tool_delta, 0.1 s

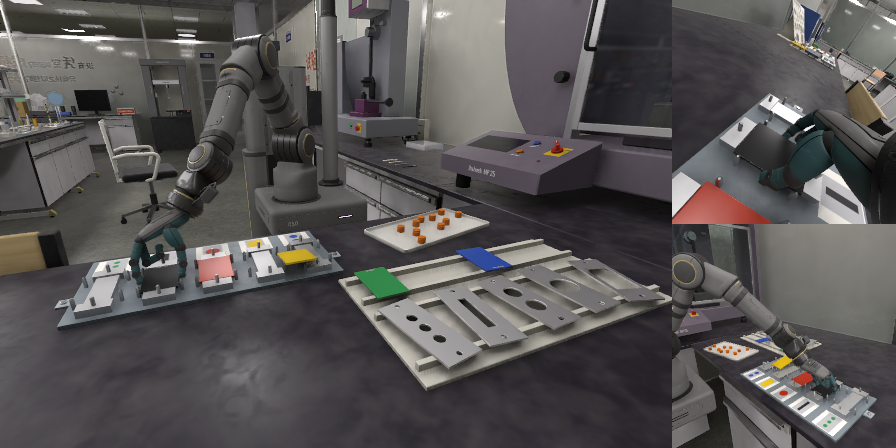R -307 289 536, 12 94 -33, -93 -1 -37, 35, tips 13 7 105, 13 72 105, 6 38 52. Base. Camera 1112, 0 35 94, 100 1 0

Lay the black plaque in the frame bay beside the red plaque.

R499500501500500500501t500499500i500501500m500500501 B500500500
